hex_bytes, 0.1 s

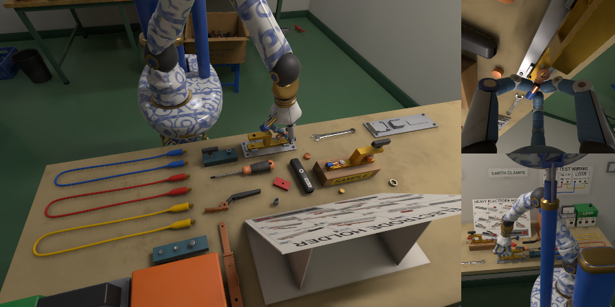R 189 534 511, 22 97 8, -21 -3 98, 12, tips 0 -17 132, 10 7 132, -11 7 132. Base. Camera 583, 1 78 62, 100 -1 0

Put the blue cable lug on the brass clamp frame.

80B7FC8207F97E07E3FFF800800800800800800800800800800800800
